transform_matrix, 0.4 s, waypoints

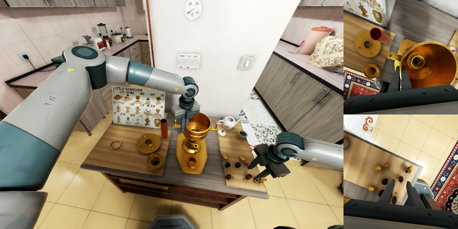R 353 -435 889, 0 1 -100, -100 -9 0, 41. L 554 -89 1012, 0 0 -100, 33 -94 0, 4. Camera 140 -7 1511, 73 -3 -68, -4 -100 0
right matrix: 0.090 -0.996 -0.001 0.353 -0.996 -0.090 0.005 -0.435 -0.005 0.000 -1.000 0.889; gripper: 0.041
left matrix: 0.944 0.331 0.002 0.554 0.331 -0.944 0.004 -0.089 0.003 -0.003 -1.000 1.012; gripper: 0.004

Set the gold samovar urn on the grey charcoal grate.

right matrix: 0.090 -0.996 0.000 0.353 -0.996 -0.090 0.005 -0.435 -0.005 0.000 -1.000 0.889
left matrix: 0.941 0.339 0.009 0.552 0.339 -0.941 -0.021 -0.088 0.001 0.023 -1.000 1.005; gripper: 0.000
